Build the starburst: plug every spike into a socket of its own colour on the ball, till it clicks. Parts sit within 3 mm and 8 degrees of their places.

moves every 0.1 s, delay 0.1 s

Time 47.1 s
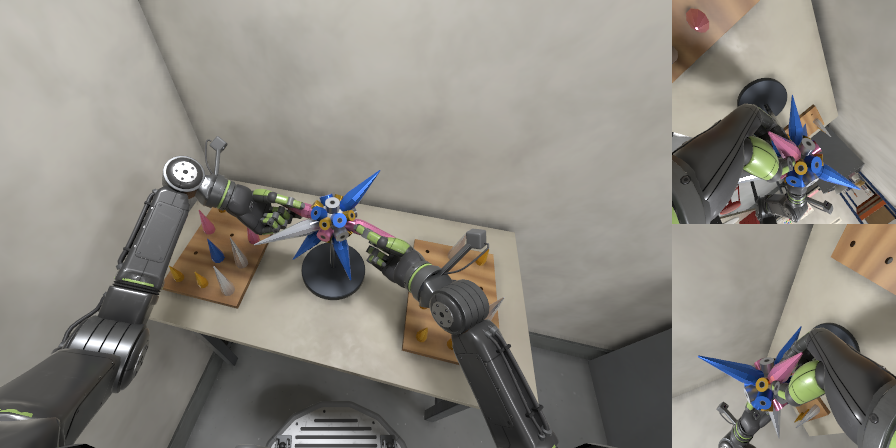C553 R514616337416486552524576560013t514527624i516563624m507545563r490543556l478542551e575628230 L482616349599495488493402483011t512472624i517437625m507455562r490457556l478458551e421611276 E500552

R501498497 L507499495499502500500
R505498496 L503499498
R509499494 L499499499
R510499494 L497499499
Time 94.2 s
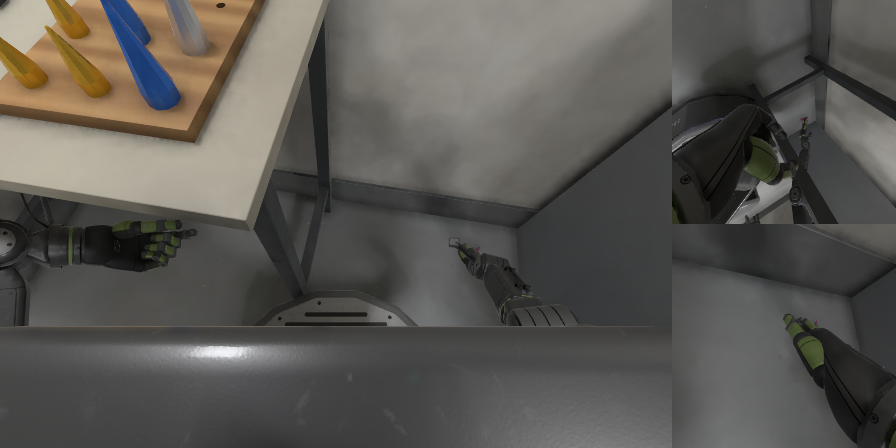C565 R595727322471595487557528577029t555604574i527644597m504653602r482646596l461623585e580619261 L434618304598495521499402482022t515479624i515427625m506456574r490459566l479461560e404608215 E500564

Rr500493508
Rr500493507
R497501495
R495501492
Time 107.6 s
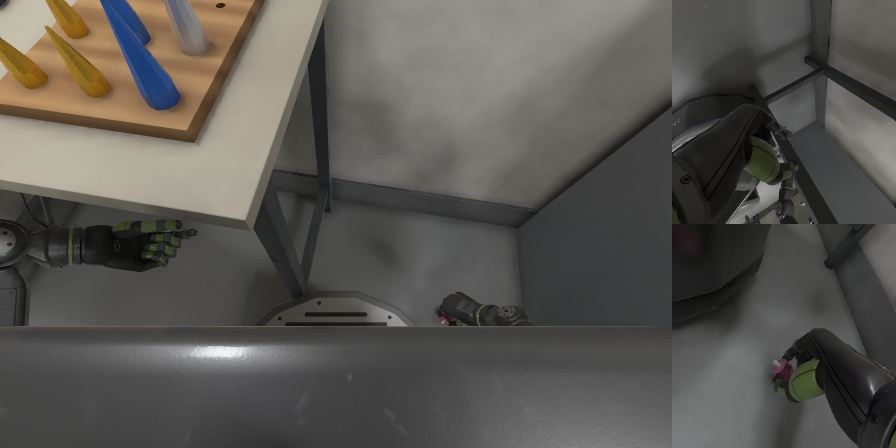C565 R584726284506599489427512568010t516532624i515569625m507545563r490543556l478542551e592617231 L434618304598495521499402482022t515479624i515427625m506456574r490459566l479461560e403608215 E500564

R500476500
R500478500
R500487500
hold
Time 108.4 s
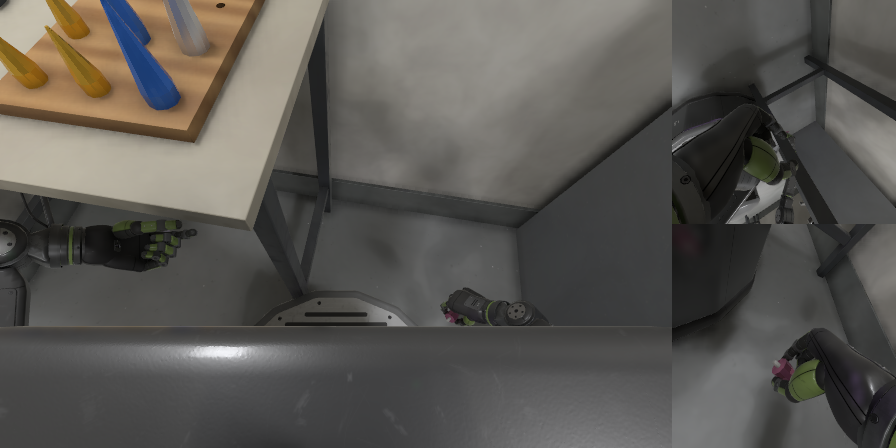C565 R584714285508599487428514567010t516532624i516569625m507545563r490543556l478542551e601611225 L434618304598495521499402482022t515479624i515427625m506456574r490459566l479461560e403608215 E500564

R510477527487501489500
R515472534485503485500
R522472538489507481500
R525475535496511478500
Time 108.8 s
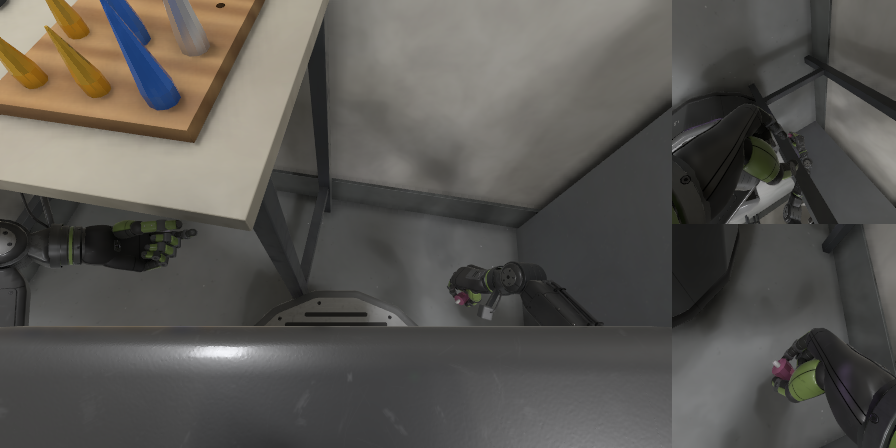C565 R591702298527591469437541566010t516532624i516569625m507545563r490543556l478542551e605610237 L434618304598495521499402482022t515479624i515427625m506456574r490459566l479461560e403608215 E500564

R525480528504513478500
R523484522510513479500
R519481517513512480500
R515475514515510480500
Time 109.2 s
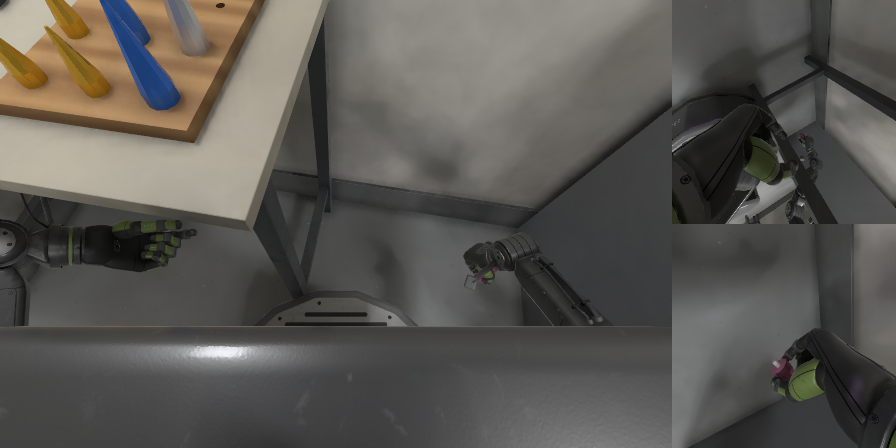C565 R601695308547583471463548579010t516532624i516569625m507545563r490543556l478542551e604610239 L434618304598495521499402482022t515479624i515427625m506456574r490459566l479461560e403608215 E500564

R512467512516509480500
R509460511517509480500
R508456511517509480500
R506454510518508481500
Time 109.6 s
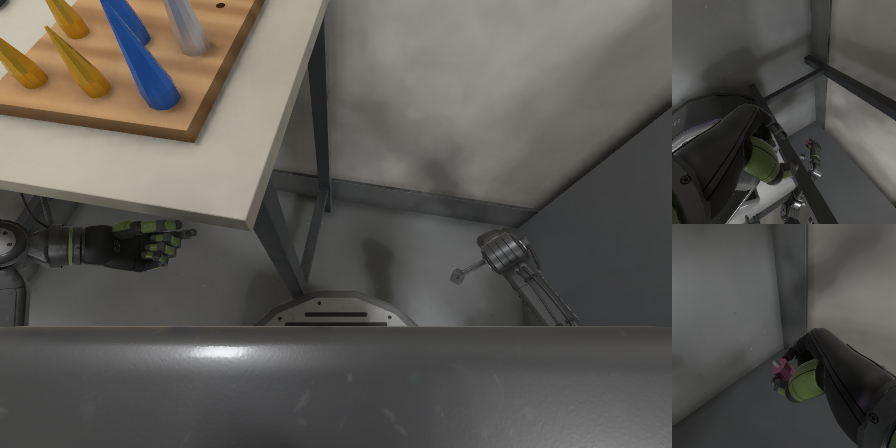C565 R607678314567573483488533594010t516532624i516569625m507545563r490543556l478542551e601612233 L434618304598495521499402482022t515479624i515427625m506456574r490459566l479461560e403608215 E500564

R503451510520506483500
R499448510521504485500
R494448510523501490500
R489449509525497495500
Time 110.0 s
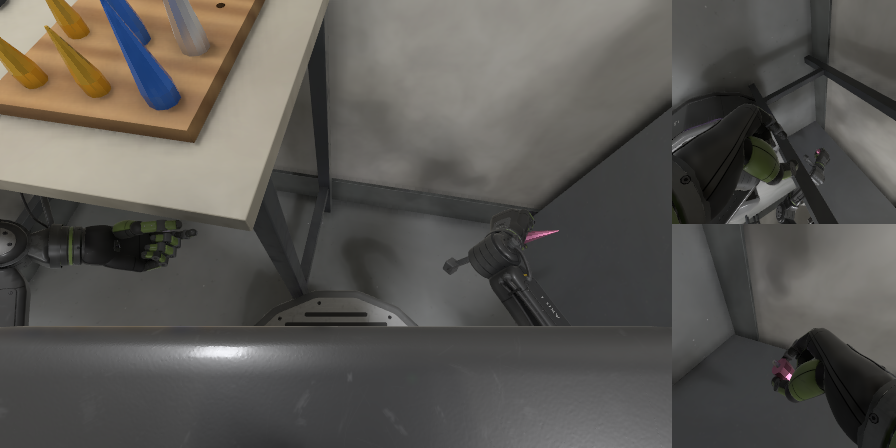C565 R608655319581559498501502600010t516532624i516569625m507545563r490543556l478542551e597614228 L434618304598495521499402482022t515479624i515427625m506456574r490459566l479461560e404608215 E500564

R484451508526494499500
R482454508525492501500e505492482
R482456508525491502500e506492485
R482457508525491502500e502495487
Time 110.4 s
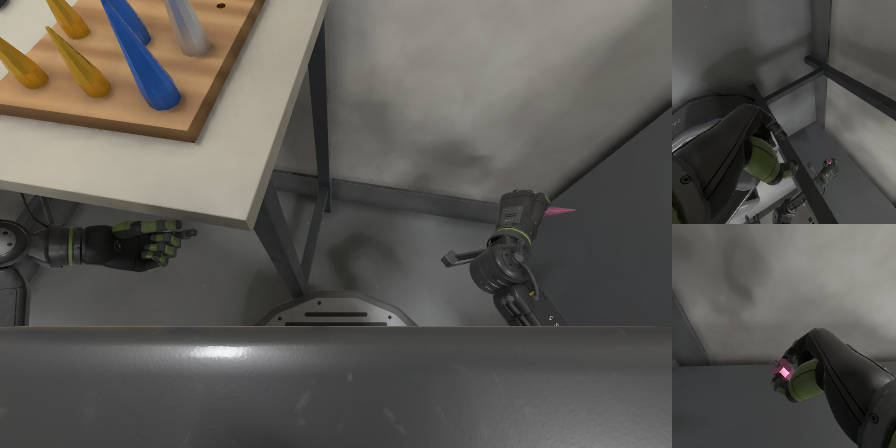C565 R599631324578553532491459591010t516532624i516569625m507545563r490543556l478542551e598611219 L434618304598495521499402482022t515479624i515427625m506456574r490459566l479461560e404608215 E500564

R482459507524492501500e499498490
R484464507522493500500
R488474506516495500500
R492483504511496500500
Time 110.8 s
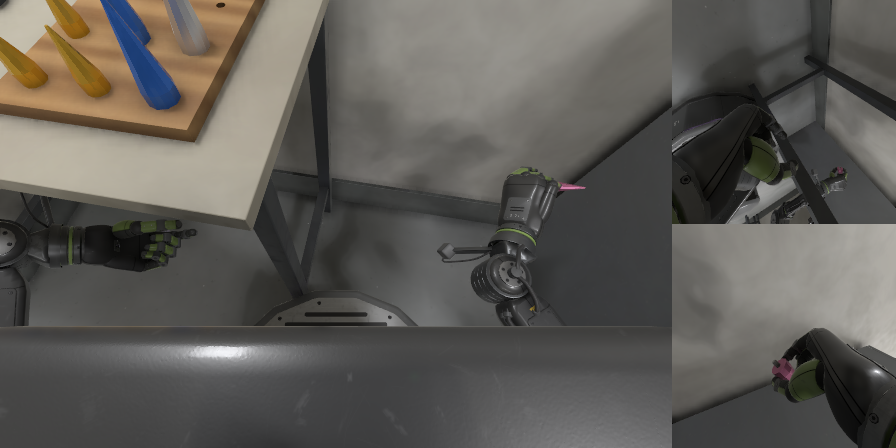C565 R592615328573541555484433572010t516532624i516569625m507545563r490543556l478542551e597611216 L434618304598495521499402482022t515479624i515427625m506456574r490459566l479461560e403608215 E500564

R496491502
hold
R500500501500500500500t502512497i501487497
hold
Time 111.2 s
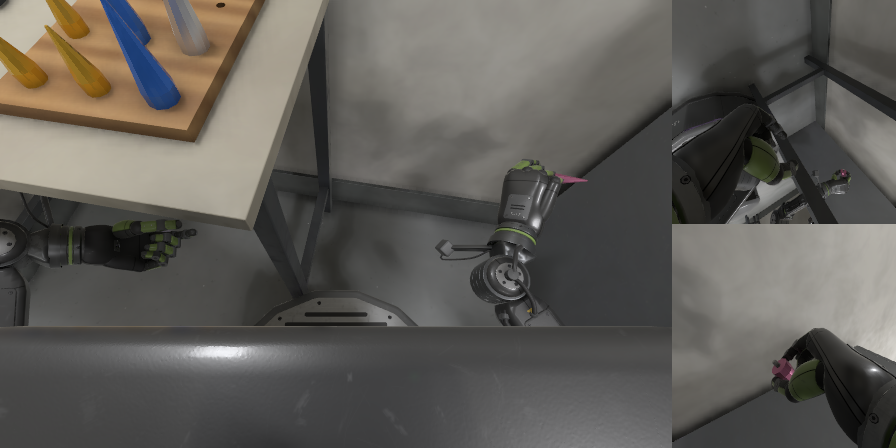C565 R591612328572538558482429568010t516532624i516569625m507545563r490543556l478542551e597611216 L434618304598495521499402482022t515479624i515427625m506456574r490459566l479461560e403608215 E500564

hold
B495505500
B488513500
B479522499
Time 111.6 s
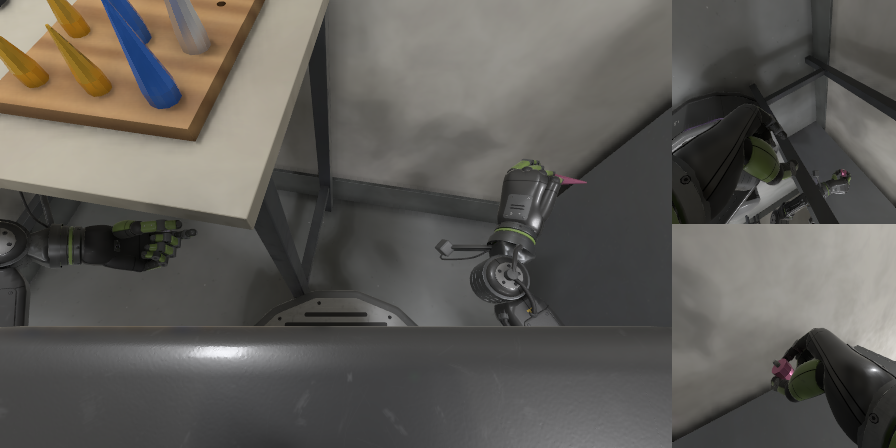C565 R591613328572539558483429569010t517532624i515568625m507545563r490543556l478542551e597611216 L434618303598496521499402483022t515479624i515427625m506456574r490459566l479461560e403608215 E500564

B471530499
B464536499
B460541498
B457544498
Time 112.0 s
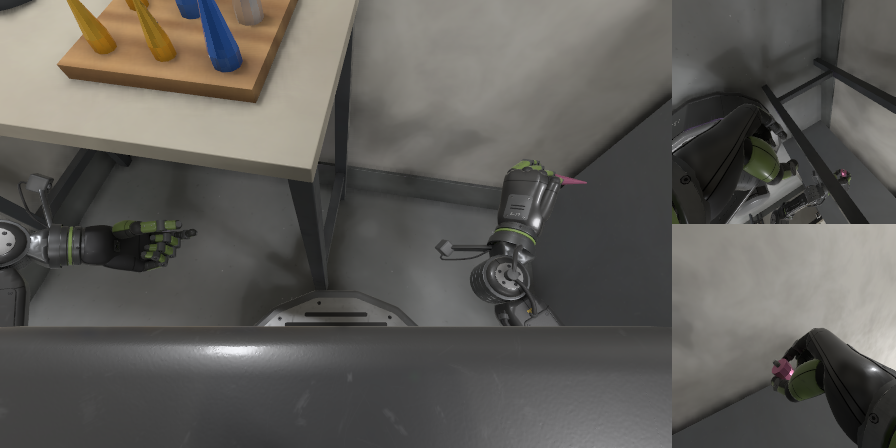C565 R591613328572538558482429568010t517532624i515568625m507545563r490543556l478542551e599611218 L434618304598495521499402482022t515479624i515427625m506456574r490459566l479461560e406608217 E500564

B457545499
B457544499
B460541498
B464537498
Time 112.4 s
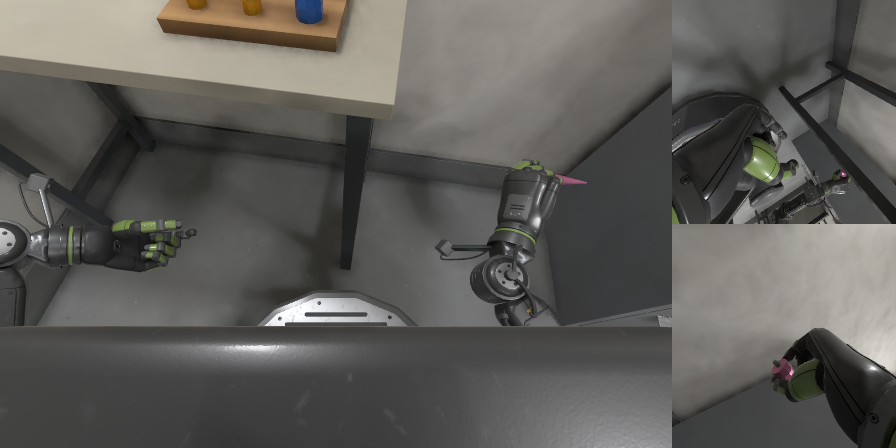C565 R591612328572538558482429568010t517532624i515568625m507545563r490543556l478542551e600611218 L434618304598495521499402482022t515479624i515427625m506456574r490459566l479461560e406608217 E500564

B470531499
B477523500
Rt500512496 B485515500
hold
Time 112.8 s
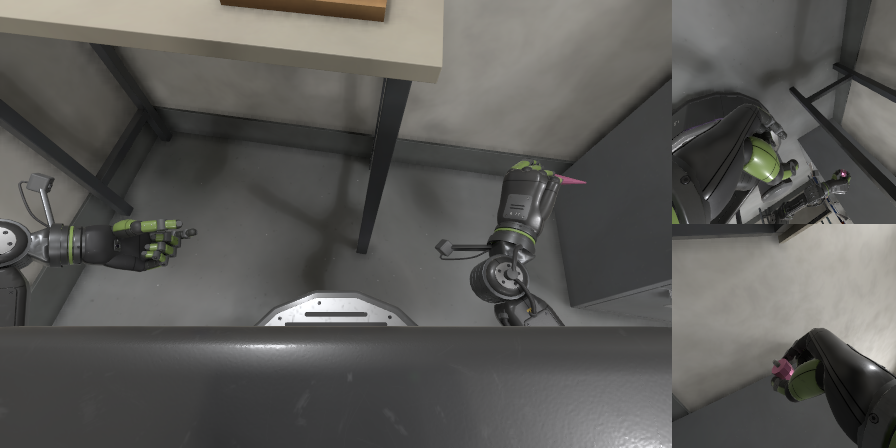C564 R591612329572538558482429568010t517532624i515568625m507545563r490543556l478542551e598611217 L434618304598495521499402482022t515479624i515427625m506456574r490459566l479461560e404608216 E500564

hold
hold
hold
hold
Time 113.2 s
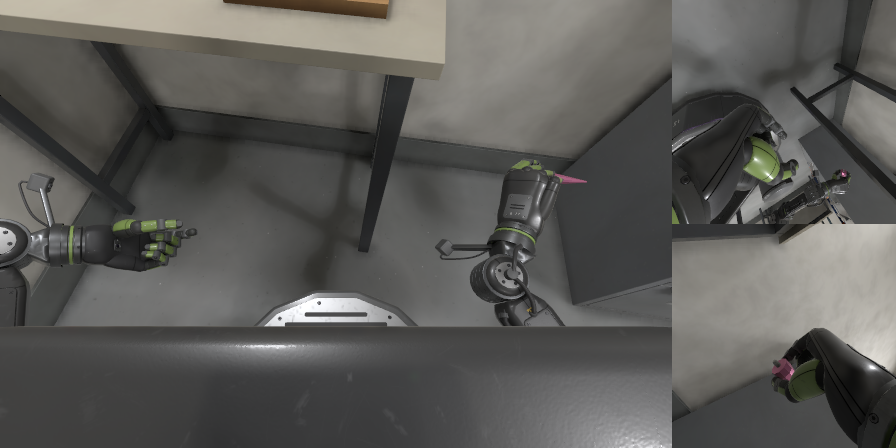C565 R591613328572538558482429568010t516532624i515569625m507545563r490543556l478542551e597611216 L434618304598495521499402482022t515479624i515427625m506456574r490459566l479461560e403608215 E500564

hold
hold
hold
R500498501 L500498501
R500496501e500496500 L500495501e500496500
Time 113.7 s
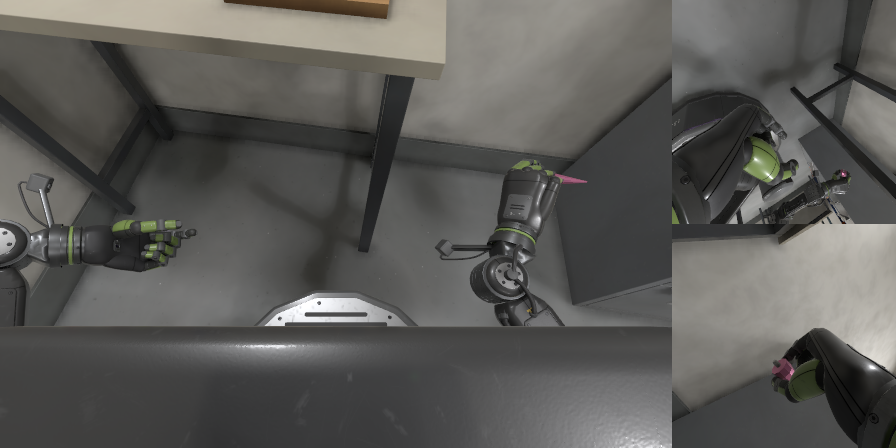C565 R591613328572538558482429568010t516532624i515569625m507545563r490543556l478542551e597611216 L434618304598495521499402482022t515479624i515427625m506456574r490459566l479461560e403608215 E500564

R500493500e500491499 L500492500e500492499
R500490500e500488499 L500490500e501488499
R501486501e500486499 L500487500e501486499
R501483501e500483500 L501483501e500483500
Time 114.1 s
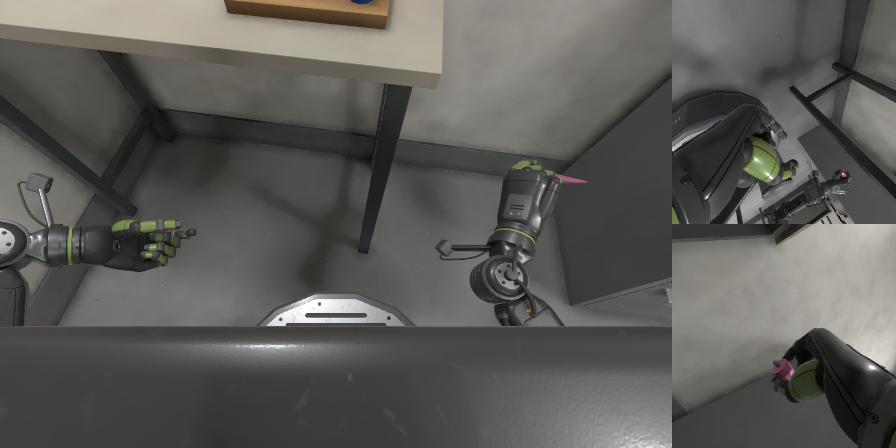C565 R591612328572538558482429568010t516532624i515569625m507545563r490543556l478542551e597612216 L434618304598495521499402482022t515479624i515427625m506456574r490459566l479461560e403609215 E500564

R500481500e500481500 L501480501e500481500
R500478500e501480500 L500477501e499479500
R500475501e501480500 L500475500e499479500
R500476501e500480500 L500476500e499479500
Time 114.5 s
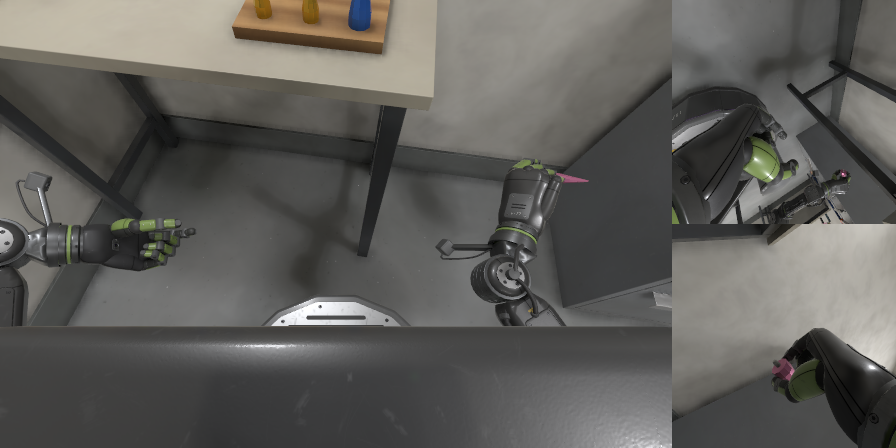C565 R591611328572538558482429568010t516532624i515569625m507545563r490543556l478542551e597611216 L434616304598495521499402482022t515479624i515427625m506456574r490459566l479461560e403608215 E500564

R500478501e500480500 L500478501e500479500
R500480500e500479499 L500480501e501480500
R500479500e500479499 L500479500e500480499
R500481501e500480499 L501480500e500480499
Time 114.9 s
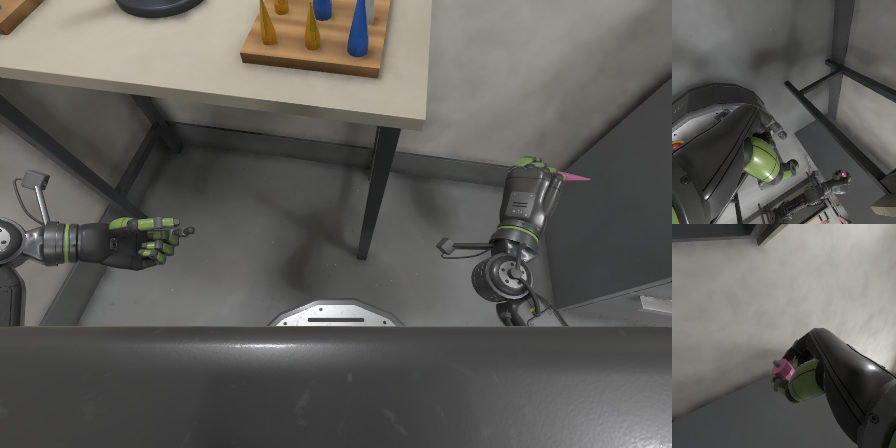C565 R591611328572538558482429568010t516532624i515569625m507545563r490543556l478542551e597611216 L434616304598495521499402482022t515479624i515427625m506456574r490459566l479461560e403608215 E500564

R501481501e500480500 L501481501e500480499
R500480501e500480500 L500480501e500480500
R500480500e500479500 L500480501e500480500
R500479500e500479499 L500479500e500480500
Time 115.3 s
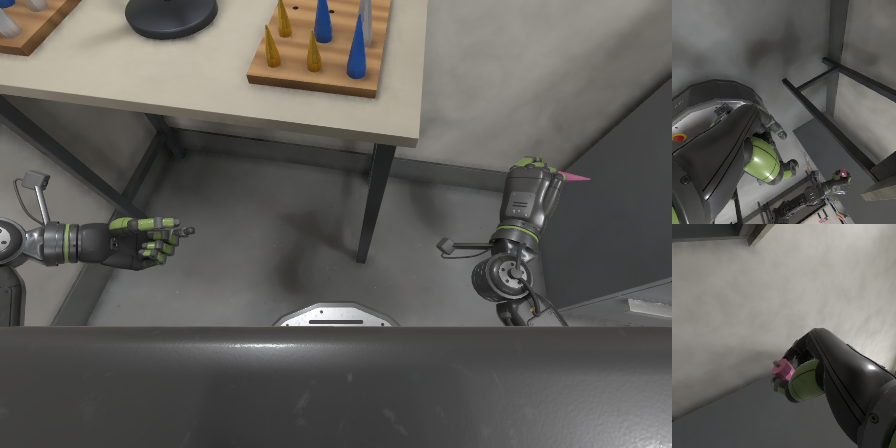C565 R591611328572538558482429568010t516532624i515569625m507545563r490543556l478542551e597612216 L434616304598495521499402482022t515479624i515427625m506456574r490459566l479461560e403609215 E500564

R501480501e500479499 L500479500e501480499
R501481501e500479500 L500480501e501480499
R500480501e500479500 L500479501e500479500
R500479501e500479500 L501479501e500479499
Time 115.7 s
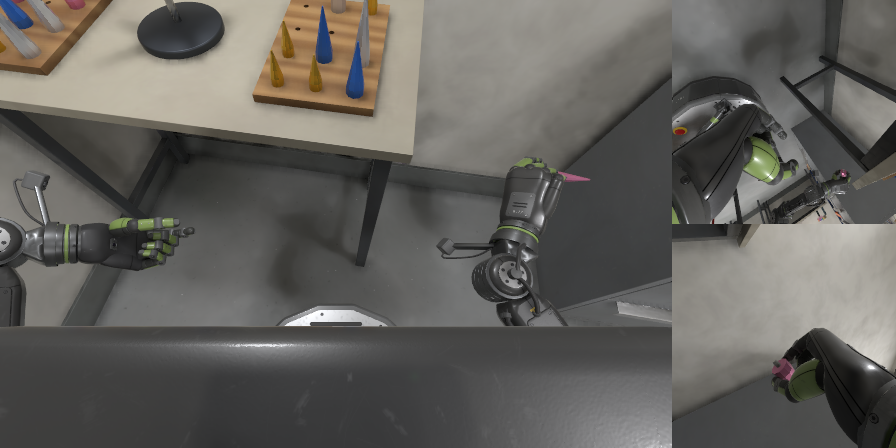C565 R591611328572538558482429568010t516532624i515569625m507545563r490543556l478542551e597611216 L434616304598495521499402482022t515479624i515427625m506456574r490459566l479461560e403608215 E500564

R500478501e500479500 L501479500e500479499
R500479500e500479499 L500479500e500479499
R500480500e500479499 L500480501e500480500
R500481501e500480499 L500480501e501480500
